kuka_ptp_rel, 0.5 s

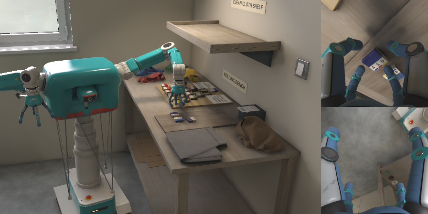R joints 87 81 -55 112 108 -102 -35, 419 -317 956, 0 1 -100, 0 100 1, 126, tips 0 -73 123, 72 0 123, 0 72 123, -72 0 123. L joints -39 114 43 108 -71 79 101, 369 484 873, 0 0 -100, 20 98 0, 54, tips 0 34 123, 34 0 123, 0 -34 124, -33 0 123. Torso joints 295. Base. Camera 1997 -448 1623, -83 41 -38, 44 90 1

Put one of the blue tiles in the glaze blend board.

L: PTP_REL {A1 -2.80, A2 8.27, A3 -1.32, A4 -0.65, A5 3.43, A6 -7.00, A7 3.27}
L: GRIP(54.0)
